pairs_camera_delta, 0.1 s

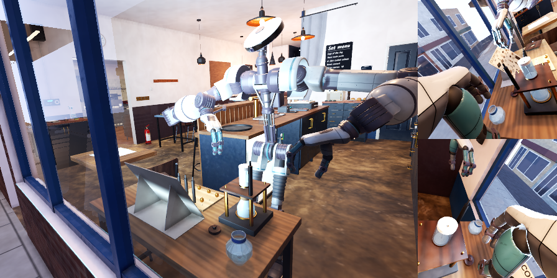R 34 49 1018, 7 98 17, 15 15 -98, 36, tips 21 30 153, 33 86 154, 9 86 154. L 333 104 756, -20 94 27, 96 25 -14, 68, tips 21 -14 153, 34 -102 155, 9 -102 154. Base. Camera 1338, -6 -97 -22

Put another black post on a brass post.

R: position x=-33 y=+18 z=+38 rotation rx=+0.3 ry=+0.0 rz=-0.1 thumb thumb_x=+0 thumb_y=+0 thumb_z=+0 index index_x=+1 index_y=+0 index_z=+0 middle middle_x=+0 middle_y=+0 middle_z=+0 | L: position x=+0 y=+0 z=+0 rotation rx=+0.0 ry=+0.1 rz=-0.1 grip=+1 thumb thumb_x=+0 thumb_y=+0 thumb_z=+0 index index_x=+0 index_y=+0 index_z=+0 | base forward=+0 left=+0 turn_left=+0.0
